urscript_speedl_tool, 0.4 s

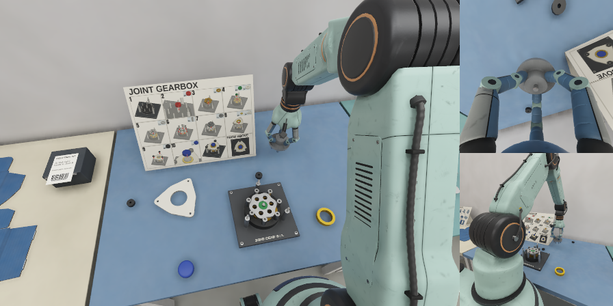R 180 598 514, -1 100 1, -68 -1 73, 33, tips 0 -25 147, 21 12 146, -21 13 147. Base. Camera 700, 0 80 60, 100 0 0

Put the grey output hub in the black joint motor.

speedl(in_tool([0.171, -0.168, -0.047, 0.00, 0.00, 0.11]), a=5)
rq_move(222)
set_thumb([0.000, 0.000, 0.000])
set_index([0.000, 0.000, 0.000])
set_middle([0.000, 0.000, 0.000])
set_base([0.000, 0.000, 0.000])
